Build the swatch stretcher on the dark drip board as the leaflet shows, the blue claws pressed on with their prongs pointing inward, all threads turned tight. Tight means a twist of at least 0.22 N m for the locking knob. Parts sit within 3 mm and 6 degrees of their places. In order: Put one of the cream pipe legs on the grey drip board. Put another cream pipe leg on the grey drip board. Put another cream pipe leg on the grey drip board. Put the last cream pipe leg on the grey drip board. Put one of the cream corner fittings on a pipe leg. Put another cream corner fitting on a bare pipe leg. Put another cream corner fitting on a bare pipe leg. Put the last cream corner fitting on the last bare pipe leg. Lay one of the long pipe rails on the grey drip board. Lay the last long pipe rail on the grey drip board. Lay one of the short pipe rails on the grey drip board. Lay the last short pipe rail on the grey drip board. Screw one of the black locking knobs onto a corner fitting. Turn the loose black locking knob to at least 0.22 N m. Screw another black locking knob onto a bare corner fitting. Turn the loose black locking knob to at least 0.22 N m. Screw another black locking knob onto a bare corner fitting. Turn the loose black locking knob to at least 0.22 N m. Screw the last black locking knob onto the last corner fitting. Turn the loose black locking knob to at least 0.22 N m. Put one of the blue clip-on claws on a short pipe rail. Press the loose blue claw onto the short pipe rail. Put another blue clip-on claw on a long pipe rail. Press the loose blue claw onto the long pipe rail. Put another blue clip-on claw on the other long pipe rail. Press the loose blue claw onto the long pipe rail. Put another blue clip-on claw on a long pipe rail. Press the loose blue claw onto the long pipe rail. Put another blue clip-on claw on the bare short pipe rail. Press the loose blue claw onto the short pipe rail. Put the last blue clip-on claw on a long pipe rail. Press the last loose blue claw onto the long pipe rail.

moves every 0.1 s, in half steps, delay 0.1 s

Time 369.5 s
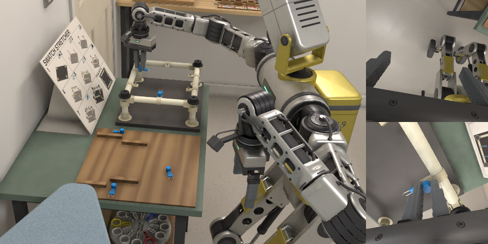C532 R467702663500600500407500536014e538659661 L543678463500600500488500599110e585653412

R500506500
hold
hold
R500500500500500500510
R500500500500500500506
hold
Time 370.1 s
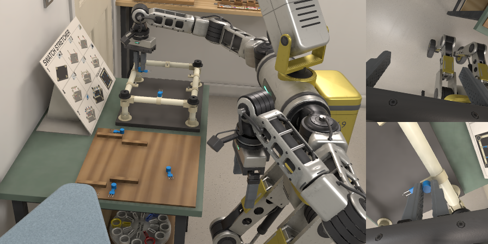C532 R467703663500600500407500536024e538660662 L543678463500600500488500599110e585653412

hold
hold
R500494500
R500486500
R498484499
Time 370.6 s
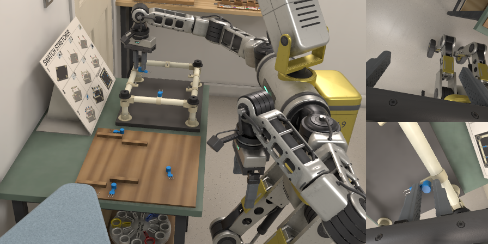C532 R467701663500600500407500536020e538659661 L543678463500600500488500599110e585653412

R498488499
hold
R500498500
R500500500500500500480
hold
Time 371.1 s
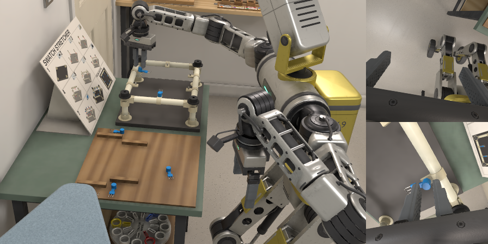C532 R467700663500600500407500536002e537659661 L543678463500600500488500599110e585653412

hold
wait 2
R500504500
R500510500
R500510500
R500506500
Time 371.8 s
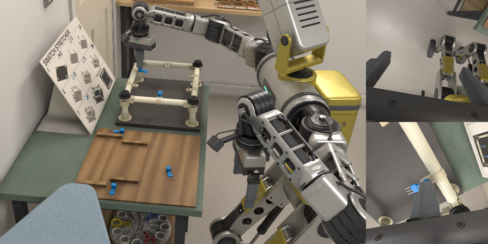C532 R467701663500600500407500536000e537659661 L543678463500600500488500599110e585653412

R500506500
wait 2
R500506500500496500500
R500506500500494500500
R500514500
R500522500
